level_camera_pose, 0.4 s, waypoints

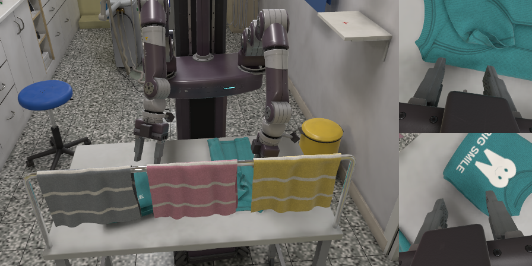R -171 741 932, -16 90 -40, -92 0 38, 57. L 185 806 949, -17 99 -1, -9 0 100, 56. Base. Camera 1696, -1 57 82, 100 1 0
R457685483484590460408500538057 L546701487483599499491500600056 B500500500

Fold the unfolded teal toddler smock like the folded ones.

R463686482489591460403498522054 L546702485
